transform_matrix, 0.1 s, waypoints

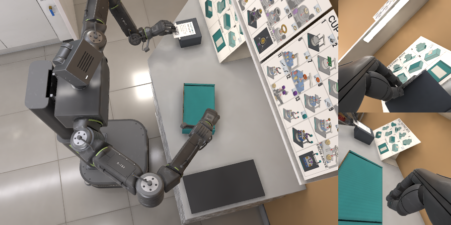R 544 -73 168, 9 16 -98, 48 86 18, 0, tips 11 34 103, 18 40 105, 4 40 105, -10 42 102, -23 44 92. L 415 440 80, 86 18 -47, -46 -9 -88, 0, tips 13 -31 105, 18 -44 106, 4 -44 106, -10 -43 102, -23 -44 92. Base. Camera 377 -550 1534, 0 35 -94, 100 -3 -1
right matrix: -0.873 0.481 0.086 0.544 0.488 0.859 0.156 -0.073 0.001 0.178 -0.984 0.168; gripper: 0.000; thumb: 0.011 0.034 0.103; index: 0.018 0.040 0.105; middle: 0.004 0.040 0.105; ring: -0.010 0.042 0.102; little: -0.023 0.044 0.092
left matrix: 0.200 -0.462 0.864 0.415 -0.980 -0.092 0.178 0.440 -0.003 -0.882 -0.471 0.080; gripper: 0.000; thumb: 0.013 -0.031 0.105; index: 0.018 -0.044 0.106; middle: 0.004 -0.044 0.106; ring: -0.010 -0.043 0.102; little: -0.023 -0.044 0.092
base: 0.000 0.000 0.000

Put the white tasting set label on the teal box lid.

right matrix: -0.873 0.481 0.086 0.545 0.488 0.859 0.156 -0.073 0.001 0.178 -0.984 0.167; thumb: 0.012 0.038 0.103; index: 0.019 0.041 0.105; ring: -0.010 0.043 0.102
left matrix: 0.197 -0.477 0.857 0.414 -0.980 -0.095 0.172 0.440 -0.001 -0.874 -0.486 0.081; thumb: 0.013 -0.039 0.102; index: 0.017 -0.039 0.104; middle: 0.004 -0.042 0.104; ring: -0.010 -0.038 0.102; little: -0.023 -0.040 0.092
base: 0.000 0.000 -0.001
